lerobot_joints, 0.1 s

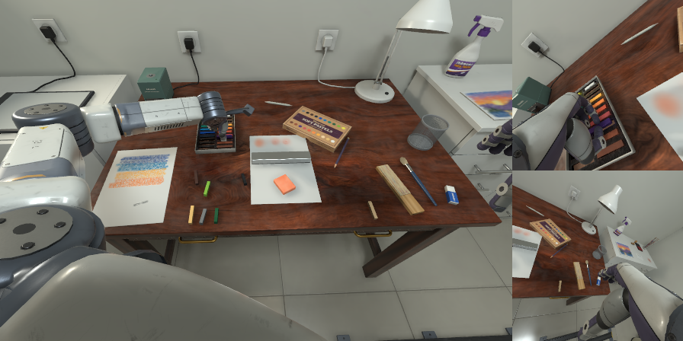R joints 111 53 -80 129 -99 94 -105, 449 -168 1080, 0 0 -100, 100 0 0, 96, tips 15 -12 123, 21 106 124, 4 106 125, -13 107 122, -28 104 102. L joints 61 64 -77 95 39 -66 78, 589 423 774, 0 0 -100, -82 -57 0, 0, tips 18 -35 106, 19 -55 108, 6 -44 67, -10 -41 59, -22 -40 54. Torso joints 619. Base. Camera 117 36 1324, 55 30 -78, 47 -88 0
{"right_j1.pos": 110.7, "right_j2.pos": 53.4, "right_j3.pos": -79.9, "right_j4.pos": 129.3, "right_j5.pos": -99.4, "right_j6.pos": 93.7, "right_j7.pos": -105.3, "right_grip.pos": 100, "right_thumb_x.pos": 15.0, "right_thumb_y.pos": -12.0, "right_thumb_z.pos": 123.1, "right_index_x.pos": 21.1, "right_index_y.pos": 105.6, "right_index_z.pos": 124.2, "right_middle_x.pos": 4.0, "right_middle_y.pos": 106.3, "right_middle_z.pos": 125.3, "right_ring_x.pos": -12.5, "right_ring_y.pos": 106.7, "right_ring_z.pos": 121.6, "right_little_x.pos": -28.1, "right_little_y.pos": 104.4, "right_little_z.pos": 102.2, "left_j1.pos": 60.8, "left_j2.pos": 63.6, "left_j3.pos": -77.1, "left_j4.pos": 95.0, "left_j5.pos": 39.0, "left_j6.pos": -66.3, "left_j7.pos": 78.3, "left_grip.pos": 0, "left_thumb_x.pos": 17.7, "left_thumb_y.pos": -35.0, "left_thumb_z.pos": 106.2, "left_index_x.pos": 19.3, "left_index_y.pos": -55.0, "left_index_z.pos": 108.0, "left_middle_x.pos": 6.3, "left_middle_y.pos": -43.6, "left_middle_z.pos": 67.0, "left_ring_x.pos": -10.3, "left_ring_y.pos": -41.3, "left_ring_z.pos": 59.1, "left_little_x.pos": -21.7, "left_little_y.pos": -40.5, "left_little_z.pos": 53.9, "t1.pos": 618.9, "forward.pos": 0.0, "left.pos": 0.0, "turn_left.pos": 0.0}

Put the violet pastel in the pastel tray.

{"right_j1.pos": 110.7, "right_j2.pos": 53.4, "right_j3.pos": -79.9, "right_j4.pos": 129.3, "right_j5.pos": -99.4, "right_j6.pos": 93.7, "right_j7.pos": -105.3, "right_grip.pos": 100, "right_thumb_x.pos": 14.9, "right_thumb_y.pos": -12.0, "right_thumb_z.pos": 123.1, "right_index_x.pos": 21.1, "right_index_y.pos": 105.6, "right_index_z.pos": 124.3, "right_middle_x.pos": 3.9, "right_middle_y.pos": 106.3, "right_middle_z.pos": 125.3, "right_ring_x.pos": -12.6, "right_ring_y.pos": 106.7, "right_ring_z.pos": 121.6, "right_little_x.pos": -28.1, "right_little_y.pos": 104.4, "right_little_z.pos": 102.2, "left_j1.pos": 60.6, "left_j2.pos": 63.2, "left_j3.pos": -77.2, "left_j4.pos": 94.1, "left_j5.pos": 39.0, "left_j6.pos": -65.8, "left_j7.pos": 78.1, "left_grip.pos": 0, "left_thumb_x.pos": 18.3, "left_thumb_y.pos": -38.8, "left_thumb_z.pos": 104.3, "left_index_x.pos": 19.1, "left_index_y.pos": -52.7, "left_index_z.pos": 106.6, "left_middle_x.pos": 6.3, "left_middle_y.pos": -43.6, "left_middle_z.pos": 66.9, "left_ring_x.pos": -10.0, "left_ring_y.pos": -41.5, "left_ring_z.pos": 59.3, "left_little_x.pos": -21.0, "left_little_y.pos": -40.2, "left_little_z.pos": 54.3, "t1.pos": 618.9, "forward.pos": 0.1, "left.pos": -0.1, "turn_left.pos": 0.0}
